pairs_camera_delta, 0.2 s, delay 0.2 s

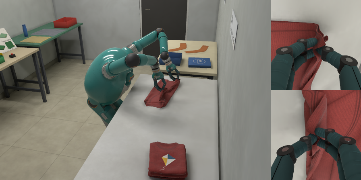R 204 -8 1941, 30 88 37, -90 13 41, 0, tips 0 -6 147, 12 6 147, -12 7 147. L 364 -98 2209, 49 84 25, 81 -32 -50, 0, tips 0 7 145, 12 -5 146, -12 -6 146. Base. Camera 997, -4 -89 -46

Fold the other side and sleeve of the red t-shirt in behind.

R: position x=-17 y=+26 z=+21 rotation rx=+0.0 ry=+0.0 rz=-0.1 thumb thumb_x=+0 thumb_y=+29 thumb_z=-19 index index_x=+0 index_y=-21 index_z=-12 middle middle_x=+0 middle_y=-22 middle_z=-11 | L: position x=-1 y=+3 z=+2 thumb thumb_x=+0 thumb_y=-26 thumb_z=-16 index index_x=+0 index_y=+21 index_z=-11 middle middle_x=+0 middle_y=+20 middle_z=-11 | base forward=+0 left=+0 turn_left=+0.0
